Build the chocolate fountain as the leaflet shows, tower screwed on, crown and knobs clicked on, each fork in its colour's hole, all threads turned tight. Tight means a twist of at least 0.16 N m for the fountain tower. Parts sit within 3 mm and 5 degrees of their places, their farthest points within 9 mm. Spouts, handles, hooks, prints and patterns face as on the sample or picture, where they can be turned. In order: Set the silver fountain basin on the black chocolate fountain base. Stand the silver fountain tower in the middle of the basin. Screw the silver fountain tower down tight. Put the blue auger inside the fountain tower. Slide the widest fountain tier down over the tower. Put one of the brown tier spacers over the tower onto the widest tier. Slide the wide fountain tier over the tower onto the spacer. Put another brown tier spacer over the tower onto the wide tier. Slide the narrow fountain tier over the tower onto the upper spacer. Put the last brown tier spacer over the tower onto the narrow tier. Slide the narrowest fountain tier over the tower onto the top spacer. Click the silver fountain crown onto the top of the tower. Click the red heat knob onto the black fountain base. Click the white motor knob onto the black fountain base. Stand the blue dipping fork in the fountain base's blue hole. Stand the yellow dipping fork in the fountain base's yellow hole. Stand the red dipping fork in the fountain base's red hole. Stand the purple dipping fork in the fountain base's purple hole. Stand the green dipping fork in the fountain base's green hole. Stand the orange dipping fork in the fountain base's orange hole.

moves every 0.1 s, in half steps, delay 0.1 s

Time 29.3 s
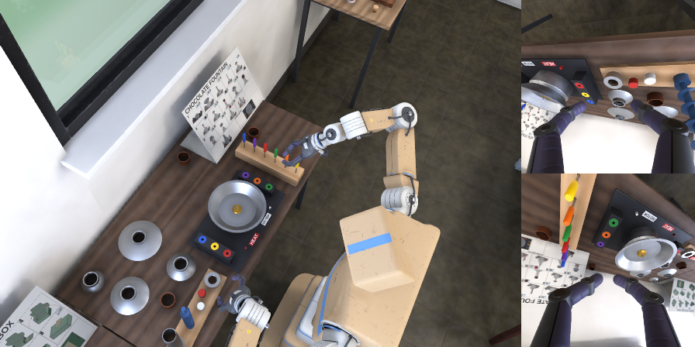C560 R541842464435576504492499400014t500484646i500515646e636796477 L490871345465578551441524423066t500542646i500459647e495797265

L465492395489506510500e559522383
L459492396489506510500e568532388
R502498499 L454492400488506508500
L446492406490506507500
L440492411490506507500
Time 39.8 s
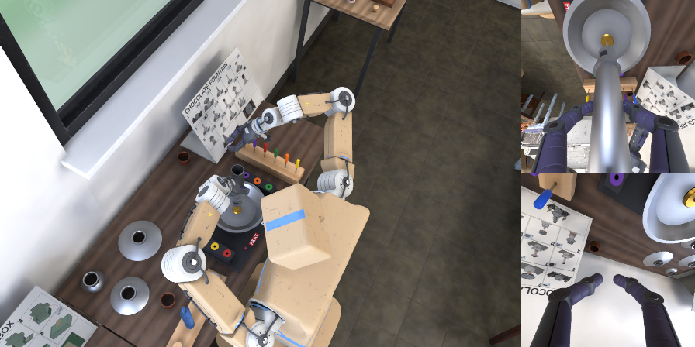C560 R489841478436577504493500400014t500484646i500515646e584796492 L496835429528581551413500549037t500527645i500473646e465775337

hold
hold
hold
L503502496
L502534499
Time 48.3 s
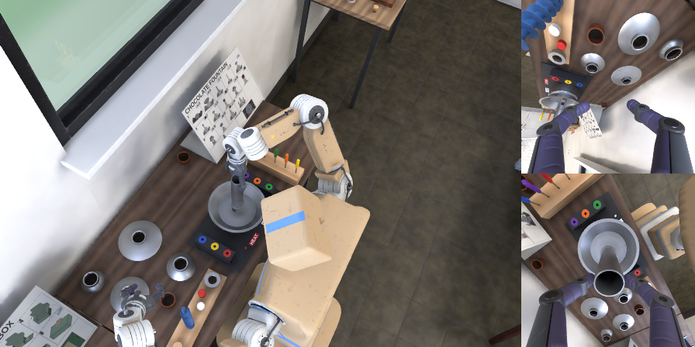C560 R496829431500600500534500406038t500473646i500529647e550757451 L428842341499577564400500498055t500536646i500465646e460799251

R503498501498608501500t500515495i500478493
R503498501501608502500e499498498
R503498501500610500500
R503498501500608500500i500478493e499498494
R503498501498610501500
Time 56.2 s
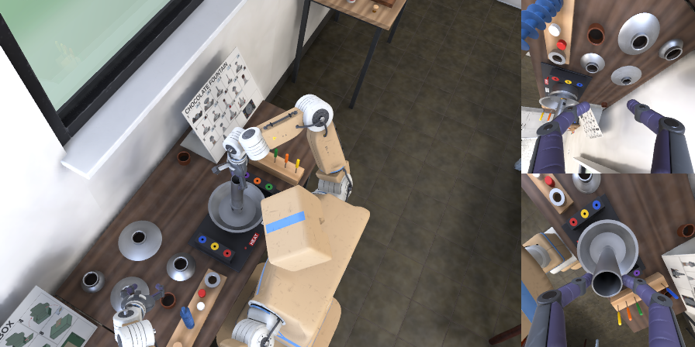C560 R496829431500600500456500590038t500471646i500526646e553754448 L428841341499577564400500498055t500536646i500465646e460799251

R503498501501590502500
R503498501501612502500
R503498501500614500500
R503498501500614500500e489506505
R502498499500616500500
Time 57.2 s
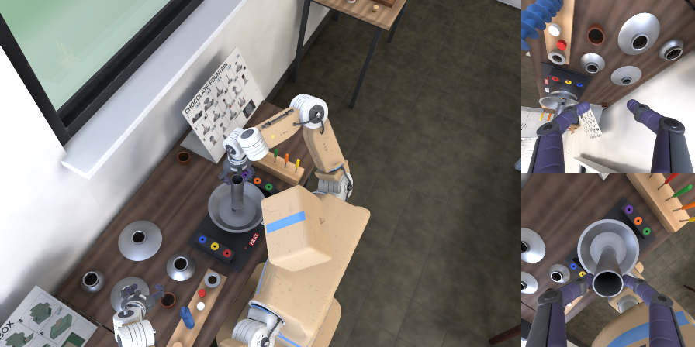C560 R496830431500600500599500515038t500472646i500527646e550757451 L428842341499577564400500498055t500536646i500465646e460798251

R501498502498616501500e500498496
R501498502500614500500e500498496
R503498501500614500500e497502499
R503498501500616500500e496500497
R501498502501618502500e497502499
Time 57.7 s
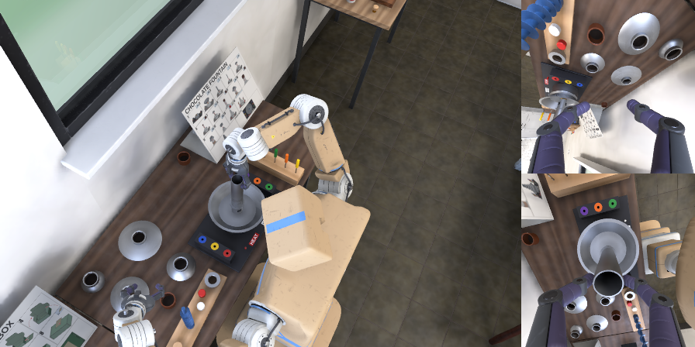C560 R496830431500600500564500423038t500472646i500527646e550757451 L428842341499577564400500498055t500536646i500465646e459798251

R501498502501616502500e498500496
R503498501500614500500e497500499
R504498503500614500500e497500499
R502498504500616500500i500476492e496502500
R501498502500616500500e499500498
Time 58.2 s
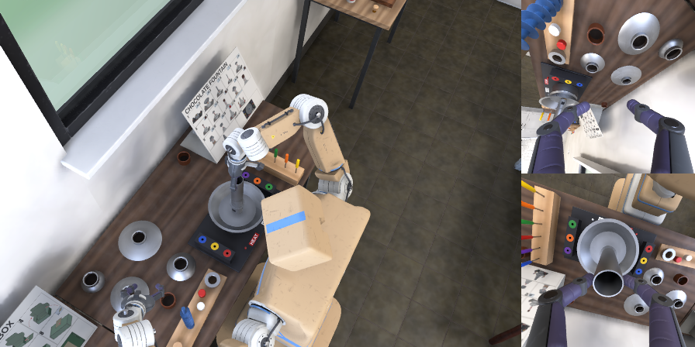C560 R496830431500600500466500406038t500472646i500527646e550757451 L428842341499577564400500498055t500536646i500465646e459798251

R501498502500618500500e500498496
R504498503501616502500e499500498
R504498503501616502500e499500498
R504498503500616500500e497502499
R504498503500612500500
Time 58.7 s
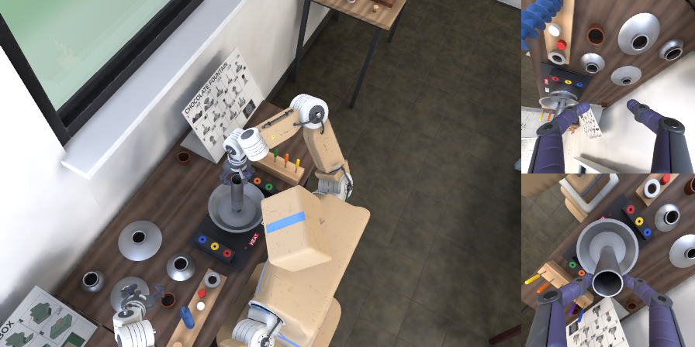C560 R496830431500600500404500472038t500472646i500527646e550757451 L428842341499577564400500498055t500536646i500465646e459798251

R504498503500596500500
R504498503500572500500e496502502
R504498503500542500500i500478493
hold
hold
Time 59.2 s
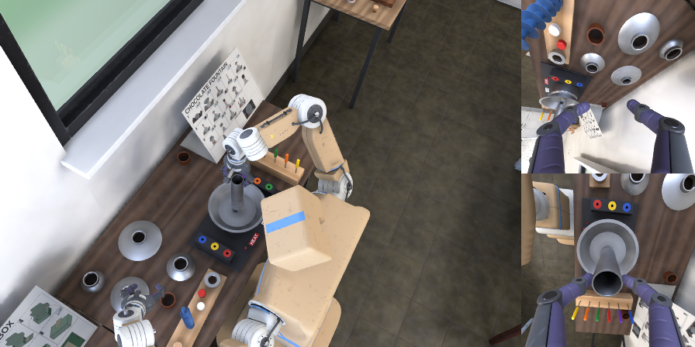C560 R496830431500600500410500544038t500471646i500526646e549758452 L428841341499577564400500498055t500536646i500465646e460798251

Ri500480493
Rt500507499i500490498
Rt500499500i500500501
R503498501t500498500i500502500
Rt500496500i500504500
Rt500494499i500507499
Rt500495500
Rt500499500i500504500
hold
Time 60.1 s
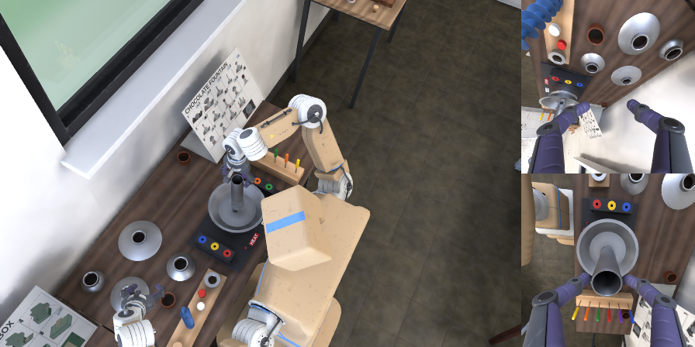C560 R496830431500600500410500544052t500464646i500533646e549758452 L428842341499577564400500498055t500536646i500465646e460798251

R504498500501470502500
R504498500501426502500
R504498500500394500500e511488486
R503498501500388500500
R503498501500384500500
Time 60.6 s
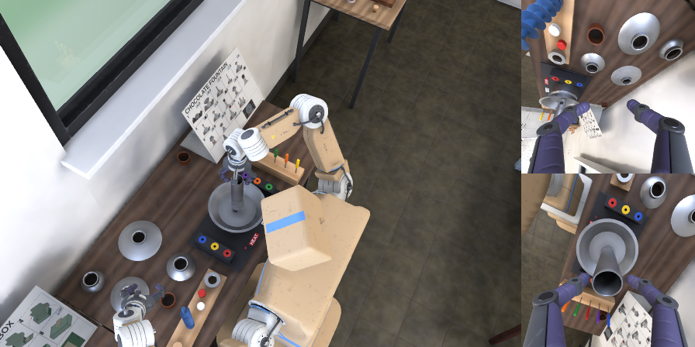C560 R496830431500600500400500502053t500465646i500534647e550756451 L428841341499577564400500498055t500536646i500465646e460798251

R504498503500386500500
R504498503500384500500e499498494
R503498501500384500500e495502498
R504498500500384500500e494504501
R504498500500384500500
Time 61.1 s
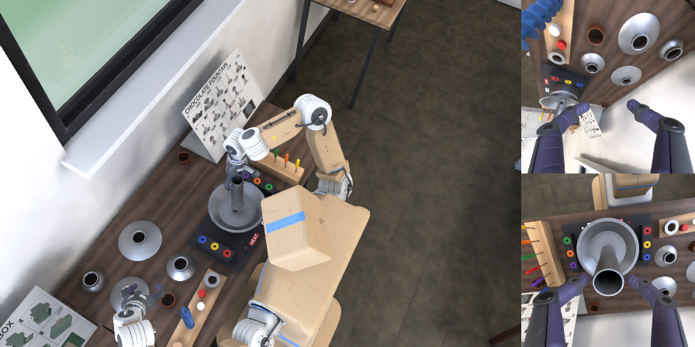C560 R496830431500600500447500415053t500465646i500534647e552755449 L428842341499577564400500498055t500536646i500465646e460798251

R504498500500384500500e496500497
R503498501500384500500
R503498501500384500500e491504500
R503498501500386500500
R503498501500386500500e496502500
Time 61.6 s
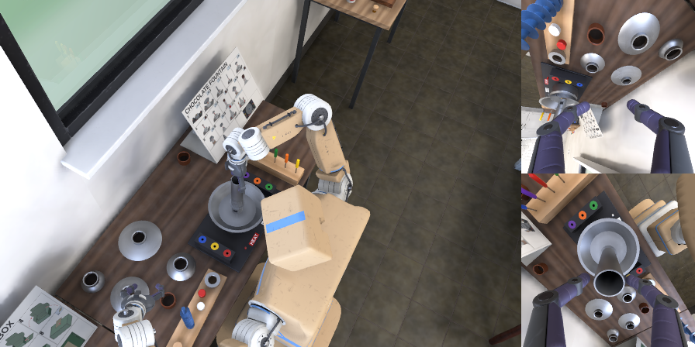C560 R496830431500600500546500411053t500465646i500534647e552755449 L428841341499577564400500498055t500536646i500465646e460799251

R504498500501384502500
R504498500501386502500e496502500
R504498500500384500500
R503498501500384500500e493502499
R503496501500382500500e494502501
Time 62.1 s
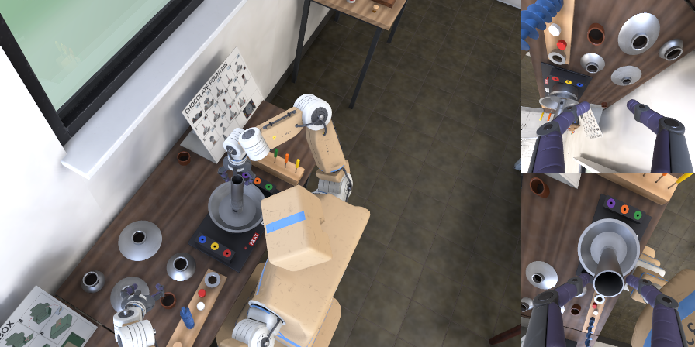C560 R496830431500600500600500493053t500465646i500534647e552755449 L428842341499577564400500498055t500536646i500465646e460799251

R503498501500382500500
R503498501501384502500e496504500
R504498500501384502500
R505498502500384500500e494504501
R504498503500384500500
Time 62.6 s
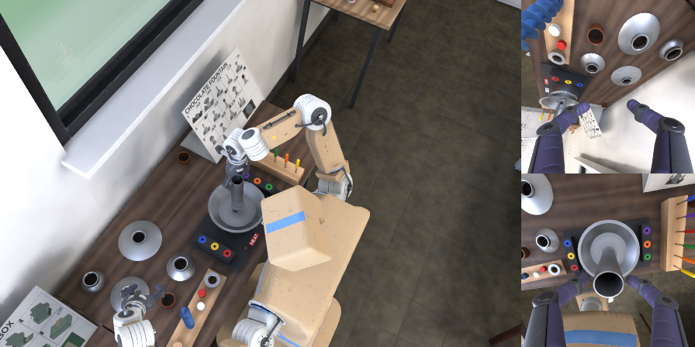C560 R496830431499600500556500583053t500465646i500534647e552755449 L428842341499577564400500498055t500536646i500465646e460799251

R503498501500386500500e495500498
R504498500500396500500
R504498500500412500500
R503498501500442500500
R503498501500474500500
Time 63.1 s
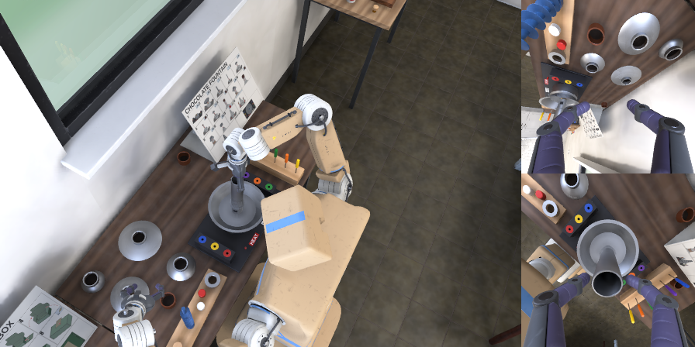C560 R496830431500600500466500594053t500465646i500534647e553754448 L428842341499577564400500498055t500536646i500465646e460798251

hold
hold
Rt500505500i500495500
hold
Rt500505500i500495500
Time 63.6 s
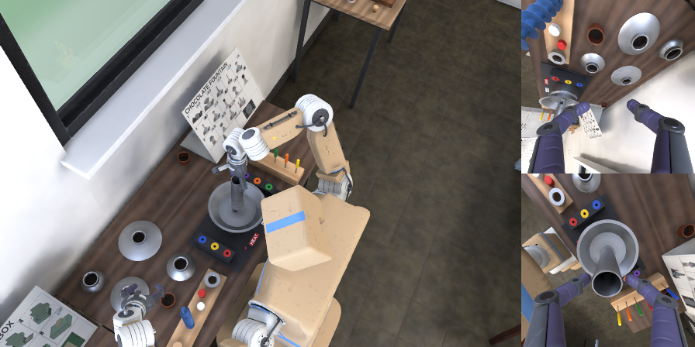C560 R496830431500600500456500590048t500467646i500532647e553754448 L428841341499577564400500498055t500536646i500465646e460798251

Rt500505500i500495500
Rt500501500i500495500
Rt500499500i500495500
Rt500504499i500495499
Rt500511497i500488496
Rt500517496i500481494
Rt500517495i500480493
Ri500479493
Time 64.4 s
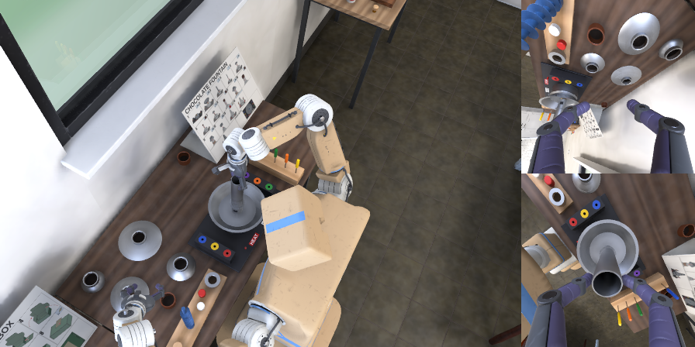C560 R496830431500600500456500590038t500471646i500526646e553754448 L428842341499577564400500498055t500536646i500465646e460798251

hold
R503498501500510500500
R503498501500550500500
R503498501500590500500
R503498501500612500500
R503498501501616502500
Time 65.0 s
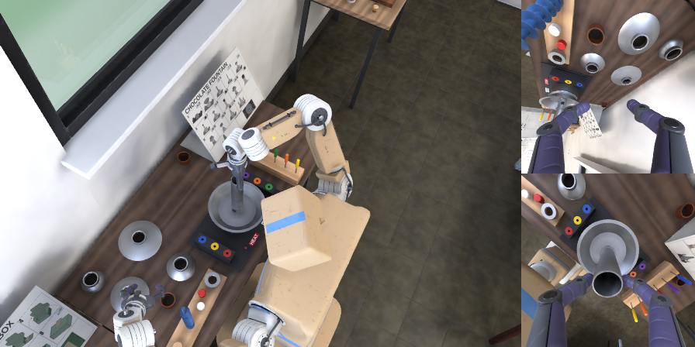C560 R496830431500600500487500599038t500472646i500526646e552755449 L428841341499577564400500498055t500536646i500465646e460798251

R503498501501616502500e491508509
R503498501500616500500
R503498501500616500500e496502497
R503498501500614500500
R503498501501618502500e500498496
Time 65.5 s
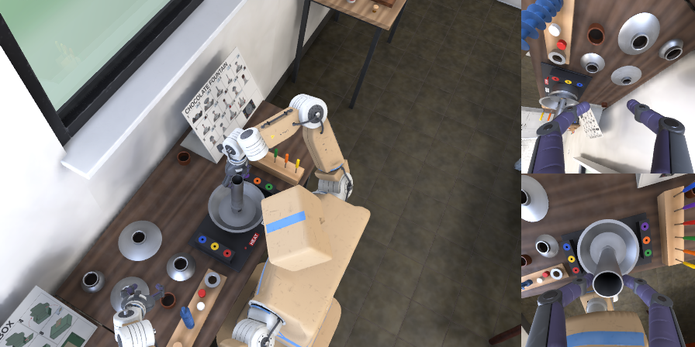C560 R496830431500600500578500562038t500472646i500527646e549757451 L428842341499577564400500498055t500536646i500465646e460798251

R503498501499618503500
R503498501500616500500e500498496
R501498502500616500500
R501498502500616500500e499498494
R503498501499616503500
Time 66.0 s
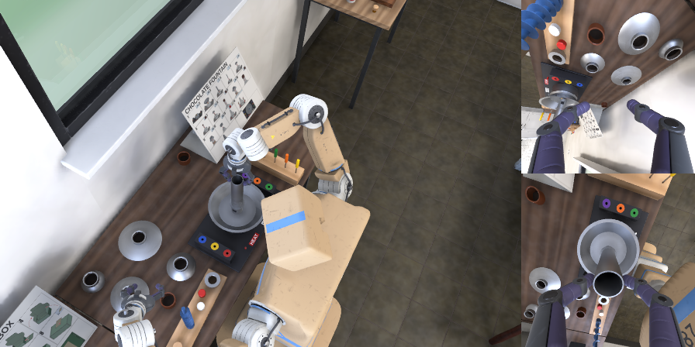C560 R496830431500600500597500474038t500473646i500527646e549757451 L428841341499577564400500498055t500536646i500465646e460799251

R503498501501618502500e501498497
R503498501500616500500e496498497
R503498501500614500500e497498495
R501498502500616500500e497502499
R501498502501616502500e498500496
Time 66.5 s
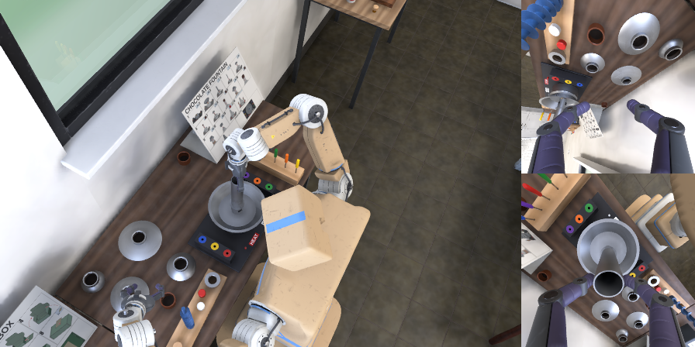C560 R496831431500600500517500401038t500473645i500528646e549757452 L428841341499577564400500498055t500536646i500465646e460798251

R501498502501618502500e497502499
R501498502500616500500e498500496
R501498502500614500500
R501498502501614502500e499500498
R501498502501616502500e499500498
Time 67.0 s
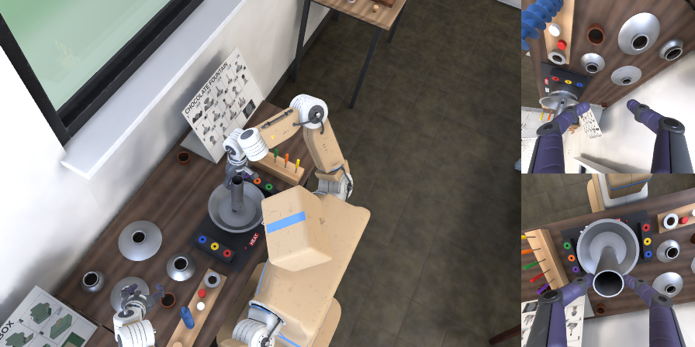C560 R496831431500600500431500428038t500473646i500528646e549757452 L428841341499577564400500498055t500536646i500465646e459798251

R501498502500616500500e497500499
R502498504498614501500e497500499
R502498504500596500500
R504498503500574500500
R504498503501540502500
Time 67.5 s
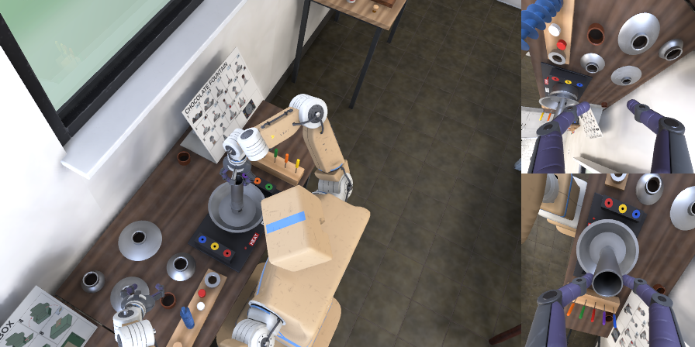C560 R496831431500600500404500528038t500472646i500526646e549758452 L428842341499577564400500498055t500536646i500465646e459798251

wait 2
Rt500514496i500480493
Rt500507499i500490498
R503498501t500499500i500501500
Rt500498500i500502500
Rt500496500i500504500
Rt500495500i500507500
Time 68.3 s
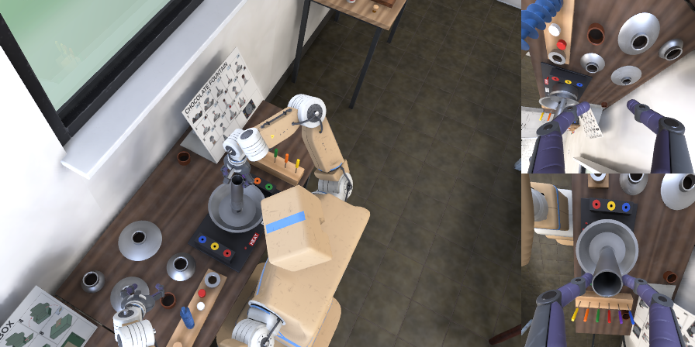C560 R496831431499600500410499544042t500469646i500528647e549758453 L428841341499577564400500498055t500536646i500465646e459798251

Rt500495500
Rt500498500i500504500
hold
R503498501500472500500
R503498501500426500500
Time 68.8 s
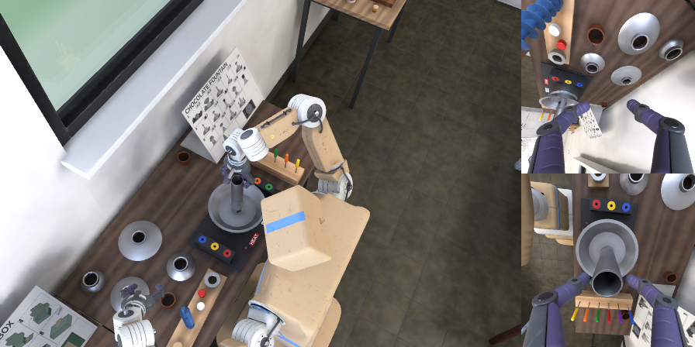C560 R496831431499600500410499544053t500464646i500534646e549758453 L428841341499577564400500498055t500536646i500465646e460799251

R504498500500396500500e510486484
R504498500500388500500
R504498500500382500500
R503498501500382500500
R504498503500384500500
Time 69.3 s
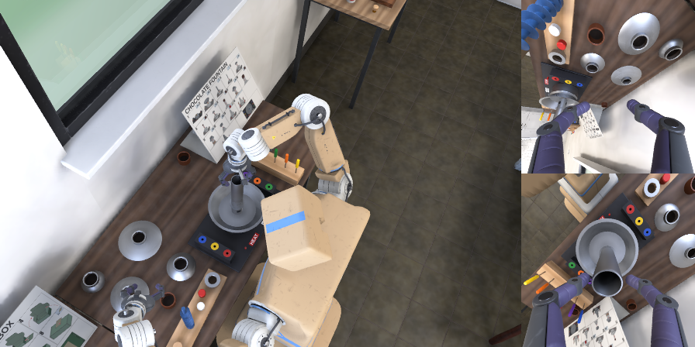C560 R496831431499600500404499472053t500465646i500534646e551756450 L428841341499577564400500498055t500536646i500465646e460798251

R504498503500386500500e495502498
R503498501500386500500
R503498501500386500500e493502499
R504498500500386500500
R504498500500384500500e494502501
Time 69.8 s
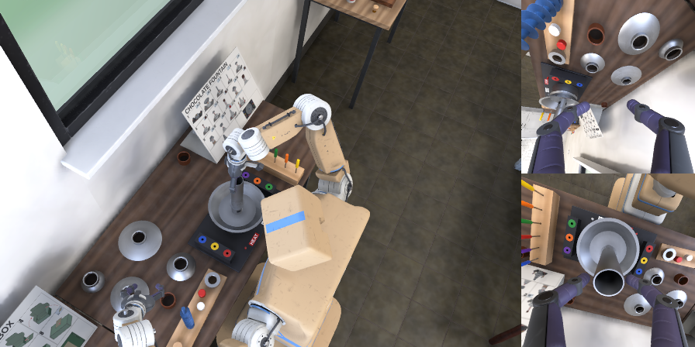C560 R496831431500600500486500401053t500465646i500534646e552755449 L428841341499577564400500498055t500536646i500465646e460798251

R504498500501384502500
R503498501501386502500e495502498
R503498501500386500500e493504499
R503498501500386500500
R503498501500384500500e496500497
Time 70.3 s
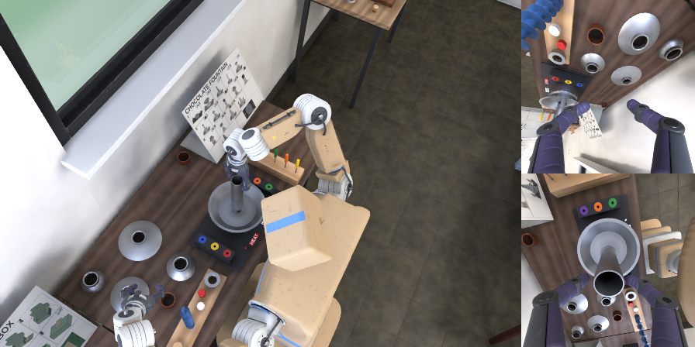C560 R496831431500600500578500437053t500465646i500534646e552755450 L428842341499577564400500498055t500536646i500465646e460799251

R504498500501386502500
R503498501500382500500e495502498
R503498501500382500500
R503498501500382500500e492504502
R504496500501384502500
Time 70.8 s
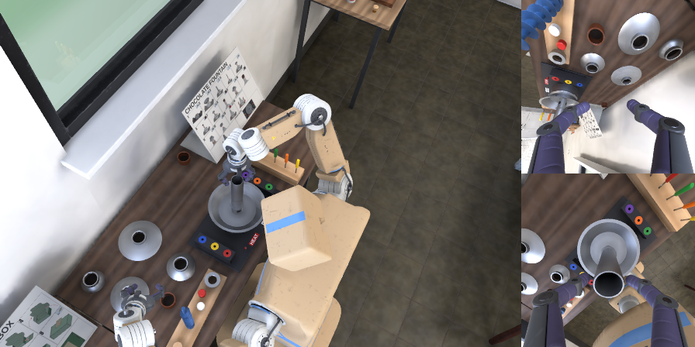C560 R496831431500600500594500534053t500465646i500534646e552755449 L428842341499577564400500498055t500536646i500465646e460799251

R504498500500384500500e494504501
R504498500500386500500
R503498501500386500500e494504501
R503498501500386500500
R503498501500396500500e497500499
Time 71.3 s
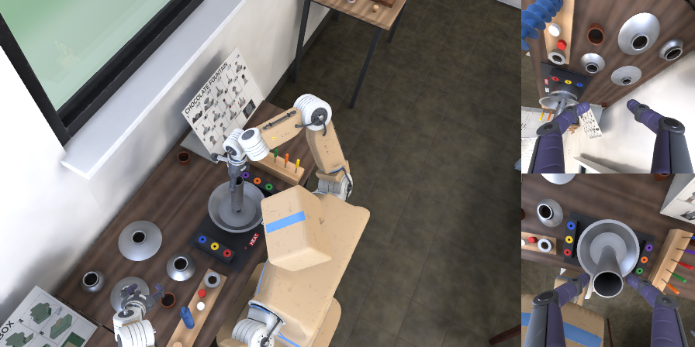C560 R496831431500600500518500598053t500465646i500534646e552755449 L428841341499577564400500498055t500536646i500465646e460799251

R503498501500414500500
R504498500500444500500
R504498500500476500500
hold
hold
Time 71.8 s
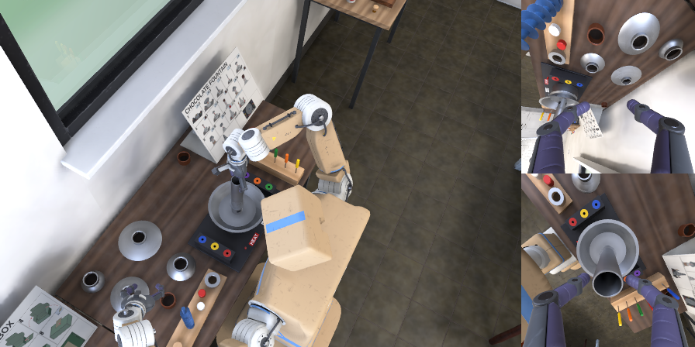C560 R496831431500600500456500590053t500465646i500534646e552754448 L428842341499577564400500498055t500536646i500465646e460798251

Rt500505500i500495500
R503498501
Rt500505500i500495500
Rt500505500i500495500
Rt500505500i500495500
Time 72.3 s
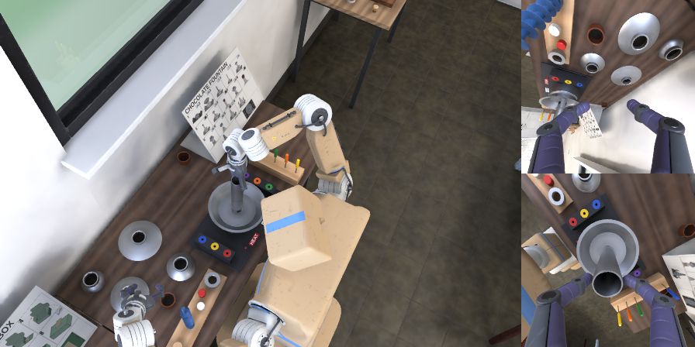C560 R496831431500600500456500590043t500470646i500529647e552754448 L428841341499577564400500498055t500536646i500465646e460798251

Rt500500499i500495500
Rt500506498i500492498
Rt500515495i500480493
Rt500524492i500469487
Rt500524492i500468487
Rt500524492i500468487
hold
R503498501501510502500
R503498501501550502500
R504498503498590501500
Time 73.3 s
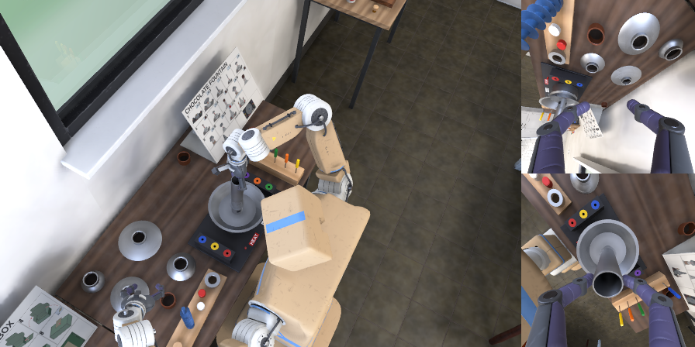C560 R496831431500600500462499592037t500473645i500526646e552754448 L428841341499577564400500498055t500536646i500465646e460798251

R503498501498610501500
R503498501500616500500
R503498501500618500500e488508503
R503498501500616500500
R503498501500616500500e498500496
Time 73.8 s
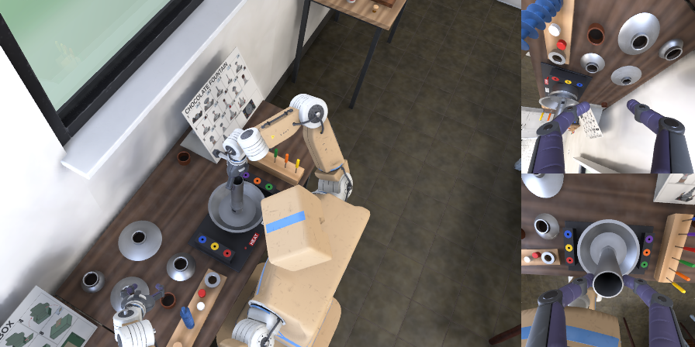C560 R496831431500600500556500583037t500473645i500526646e550757452 L428842341499577564400500498055t500536646i500465646e460798251

R503498501500616500500
R503498501500616500500e500498496
R503498501500616500500
R503498501500618500500e500498496
R503498501501618502500
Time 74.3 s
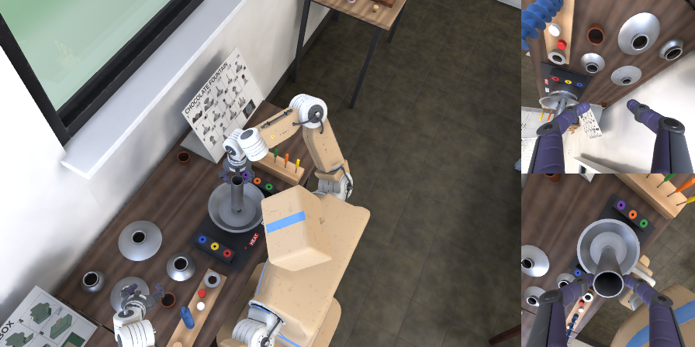C560 R496831431500600500600500494037t500473645i500527646e549757452 L428841341499577564400500498055t500536646i500465646e460799251

R503498501501614502500e498498496
R503498501500614500500
R502498499498616501500e500498496
R500498500498618501500
R503496501500614500500e500498496
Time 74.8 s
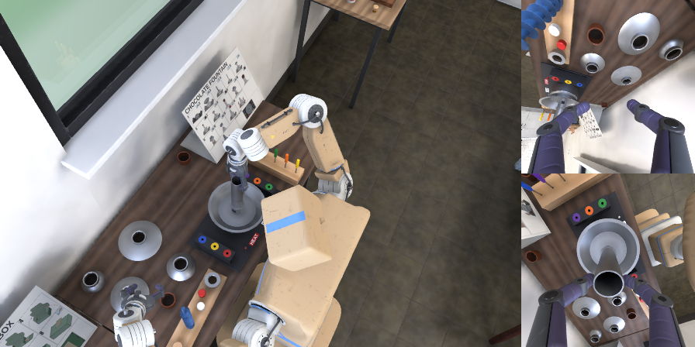C560 R496831431500600500546500411037t500473645i500527646e549757452 L428842341499577564400500498055t500536646i500465646e460799251

R501498502500616500500t500522492i500466485
R500498500501614502500e500498496
R501498502501616502500
R501496502500618500500e501496493
R501498502498618501500
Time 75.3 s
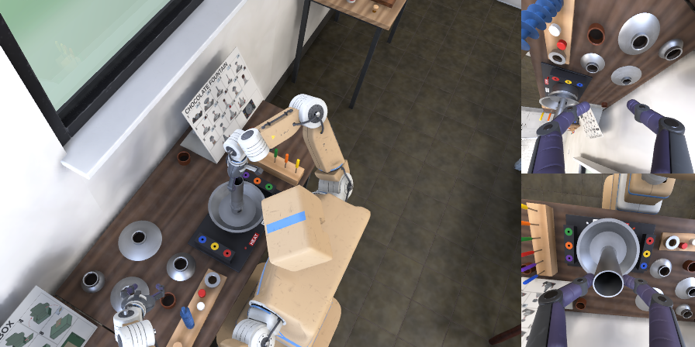C560 R496831431500600500448500415037t500473645i500527646e549758452 L428841341499577564400500498055t500536646i500465646e459799251

R501498502501618502500e500496496
R501498502500618500500
R501496502500618500500e498500496
R501496502498610501500e499500498
R505498496500458500500i500468487e497500499
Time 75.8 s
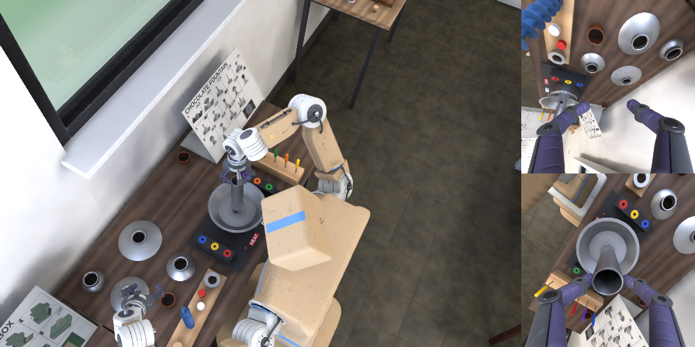C560 R496831432500600500400500501037t500472646i500526646e549758452 L428842341499577564400500498055t500536646i500465646e459798251

hold
hold
hold
hold
Rt500512497i500483495 L511494495502506499500t500495500i500504500
R504496500t500499500i500499500 L518492487504514498500
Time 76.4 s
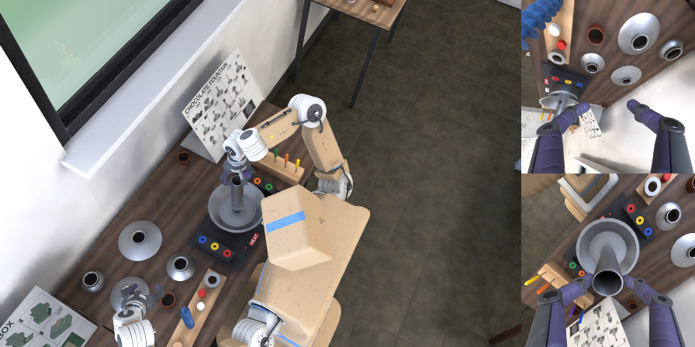C560 R496831431500600500404500473037t500472646i500526646e549758452 L428842341499577564400500498055t500536646i500465646e460798251

R504484500t500498500i500502500e506490486 L529490477508524498500t500495500i500504500
R503470501501498502500t500496500i500503500e512484479 L535490472510530497500t500494499i500509499
R503460507505490506500t500494500i500506500e520480477 L541490469509534496500t500499500i500502500
R503460516507480510500t500494500i500507500 L539488470507534497500t500492499i500512498
R500478529511472513500t500497500i500505500 L537488471507534497500t500502501i500498501
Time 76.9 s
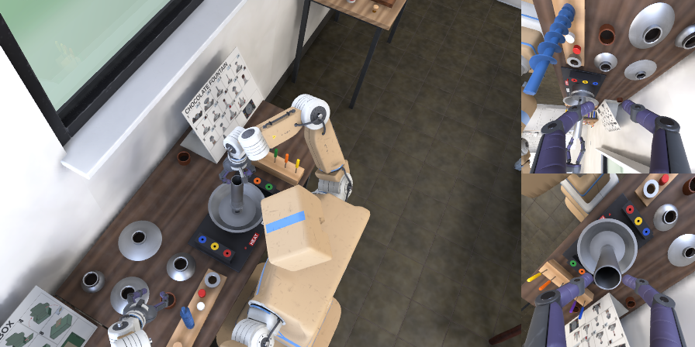C560 R496826431498600502405499470045t500467646i500530646e552755449 L435840335515572567402502519040t500529645i500472646e462802247

R498502537512468516500 L538490473509534496500
R497520544513466518500 L540490472509536496500
R498528547513466518500 L539490470509534496500
R497534550514466515500 L539488470509534496500
R497536550514466515500 L540488472507534497500i500499500e495472513
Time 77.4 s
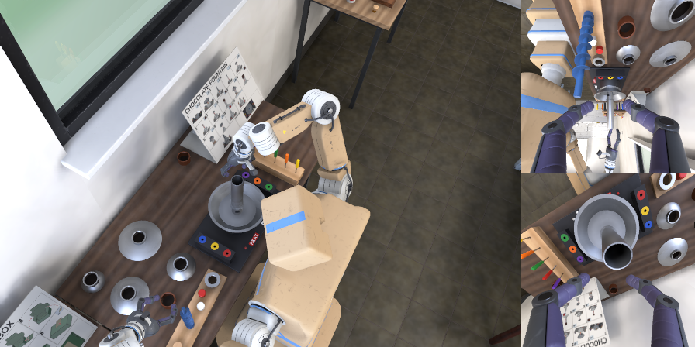C560 R495827441483598510418491444053t500464646i500535646e559755455 L445837327537566565412502548043t500530646i500471647e463802247

R497538550513468518500e520532555 L535490476507530497500e496466515
R499538549513468518500e518544565 L528492480505526497500e496468515
R499540549513468518500e517546563 L522494485504518498500e496474515
R497540548513466518500 L514494491502512499500e496480511
R498542547513466518500 L509496496e497488508
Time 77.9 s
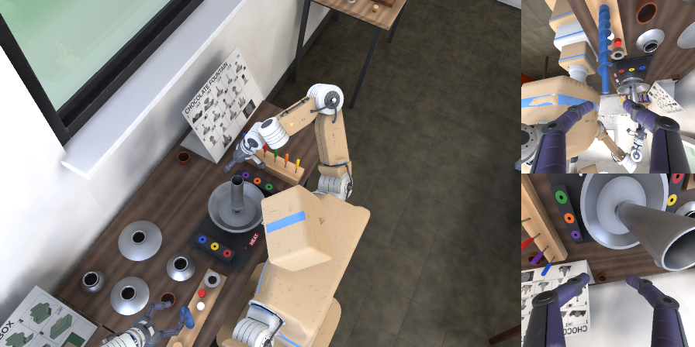C560 R493838454465593514439489421053t500464646i500535646e565764470 L453836320554561558426500568044t500530646i500470647e462796249

R497542546514468515500
R498542547514468515500
R498542547512468516500
R498542547513466518500e544580554
R498542547513466518500e545586547
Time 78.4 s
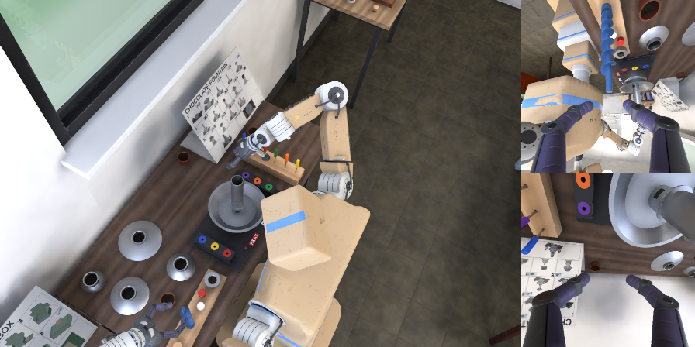C560 R491849466449585511467492406053t500464646i500535646e574777483 L453835320556560557428501569044t500530646i500470647e462795250

R498536541511472515500e543574535
R499530534511476513500
R499518525507482510500
R501510515505490506500
R503504505
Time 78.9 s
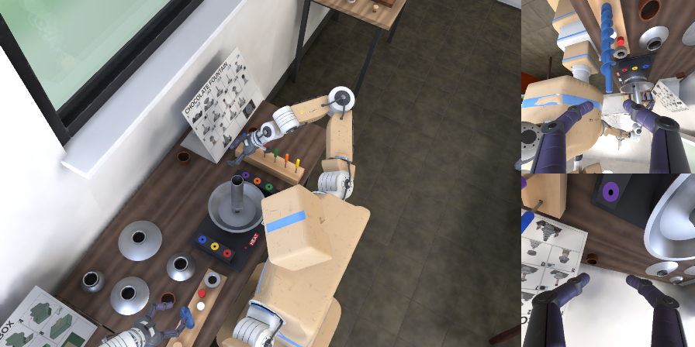C560 R490858476437578505490499401053t500464646i500535646e585795491 L453835320555560557428501569044t500530646i500470647e462795250

hold
hold
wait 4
R501496497 L504498498
hold
hold
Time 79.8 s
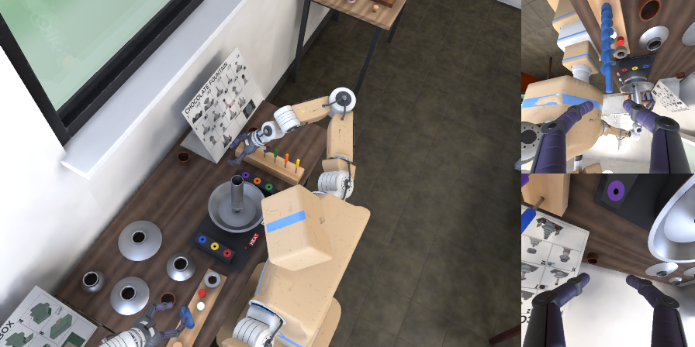C560 R490859477436577505493500400053t500464646i500535646e585796492 L454835320556561557428501569044t500530646i500470647e462795250

R502498499
hold
L503498501t500495500i500505500
L506504504
L508512507t500495500i500505500
L511522513t500494500i500505500
L512528516t500495500i500505500
